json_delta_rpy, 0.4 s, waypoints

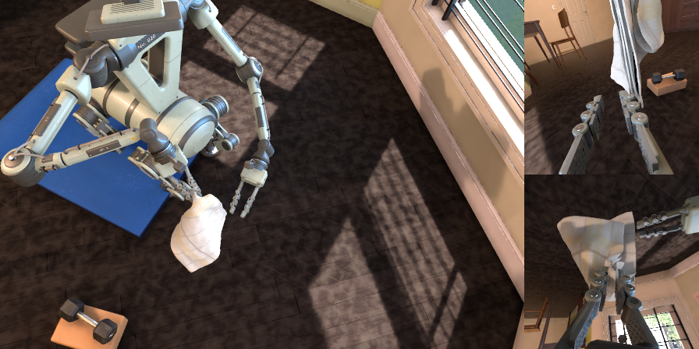R 527 -284 596, 56 -2 -83, 35 91 22, 10. L 604 -168 396, 24 -94 -24, -97 -25 0, 28. Camera 1000 -649 1728, -27 42 -87, 80 60 4

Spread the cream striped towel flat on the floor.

{"right": {"position": {"x": -0.1, "y": 0.0, "z": 0.4}, "rotation": {"roll": -0.1, "pitch": -0.1, "yaw": 0.1}, "grip": 0.05}, "left": {"position": {"x": 1.2, "y": -17.3, "z": -4.7}, "rotation": {"roll": 0.0, "pitch": 0.0, "yaw": 1.0}}}
